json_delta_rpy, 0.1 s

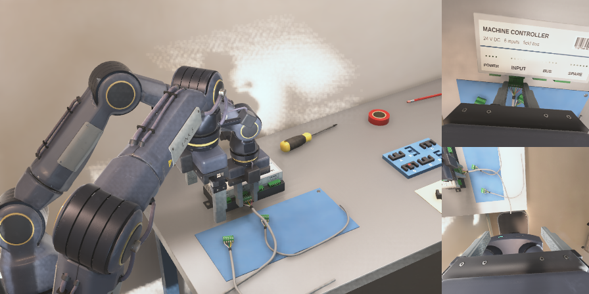R 372 -62 1167, 0 0 -100, 0 -100 0, 110. L 581 179 892, 0 -3 -100, 100 1 0, 30. Camera 44 -860 1892, 34 74 -58, 89 -45 -5

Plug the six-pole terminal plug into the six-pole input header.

{"right": {"position": {"x": -0.1, "y": -0.5, "z": 0.0}}, "left": {"position": {"x": -0.1, "y": 1.4, "z": 0.4}, "grip": 0.00}}
